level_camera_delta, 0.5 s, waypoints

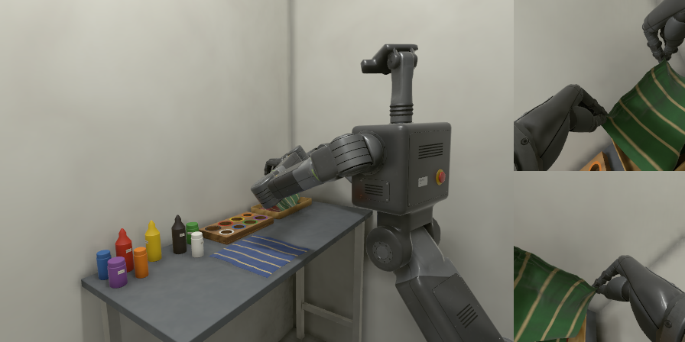R 182 261 1618, -36 87 33, -64 -49 59, 0, tips 8 48 124, 21 46 124, 10 56 129, -13 47 121, -28 49 109. L 70 262 1461, -30 87 40, 52 50 -70, 0, tips 16 -43 124, 23 -51 126, 4 -45 124, -12 -43 120, -27 -48 110. Base. Camera 448, 0 16 99, 100 3 0

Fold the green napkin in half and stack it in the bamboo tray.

R479527519500500500501t511534483i497483491m495483491r500501500l500501500 L476527519500500500500t504466482i496521491m501508496r500499500l500499500 B500500500
